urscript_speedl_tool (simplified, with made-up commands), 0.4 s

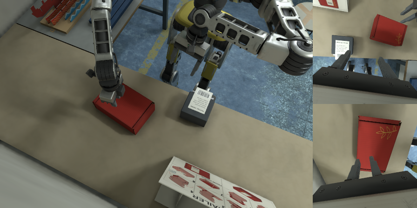R -172 825 415, -2 100 -1, 27 1 96, 28. L 91 723 506, -26 94 -24, -83 -9 55, 82. Base. Camera 990, -1 90 43, 100 1 0

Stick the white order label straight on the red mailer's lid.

right: speedl(in_tool([0.030, 0.006, 0.029, -0.03, -0.02, 0.31]), a=5)
right: rq_move(190)
left: speedl(in_tool([0.000, 0.000, 0.000, 0.00, 0.00, 0.00]), a=5)
left: rq_move(66)
set_base([0.000, 0.000, 0.000])
